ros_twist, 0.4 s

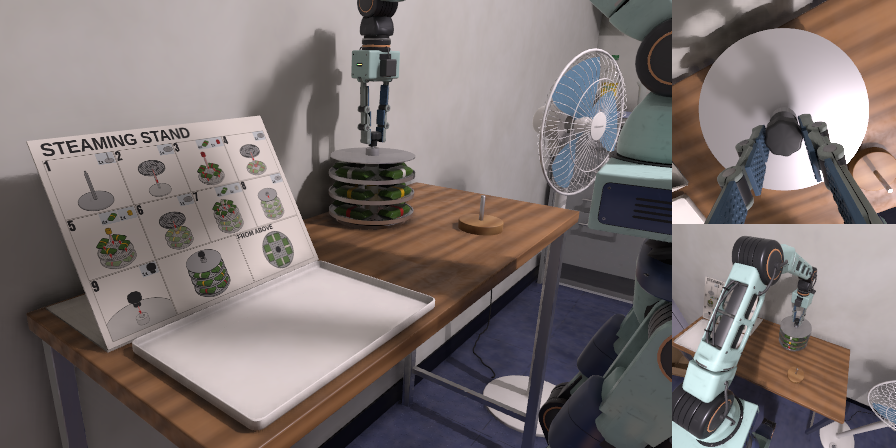R 609 -132 206, 0 0 -100, -30 -96 0, 34. Base. Camera 11 917 379, 53 -79 -31, -83 -56 1

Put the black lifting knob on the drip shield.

twist: {linear: {x: 0.000, y: 0.001, z: 0.000}, angular: {x: 0.00, y: 0.00, z: -1.97}}
gripper: {position: 0.028}
cmd_vel: {linear: {x: 0.000, y: 0.000}, angular: {z: 0.000}}
